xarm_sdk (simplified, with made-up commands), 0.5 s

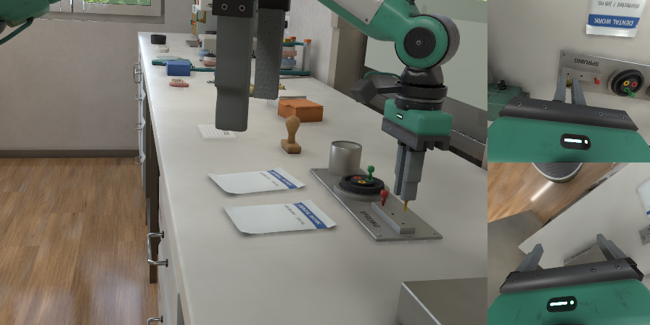R 531 14 1154, 0 0 -100, 0 100 0, 110. L 686 389 968, 0 -1 -100, -40 92 -1, 11. Camera 615 -397 1234, -20 93 -30, 97 23 6
right.set_servo_cartesian([530.6, 14.1, 1153.8, -179.9, -0.1, 180.0])
right.set_gripper_position(850)
left.set_servo_cartesian([686.1, 389.3, 968.5, -179.2, -0.2, -156.5])
left.set_gripper_position(86)

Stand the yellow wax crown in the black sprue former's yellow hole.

right.set_servo_cartesian([530.4, 14.0, 1153.9, -180.0, 0.0, 180.0])
left.set_servo_cartesian([655.0, 452.4, 995.2, -179.3, -0.3, -156.5])
left.set_gripper_position(73)
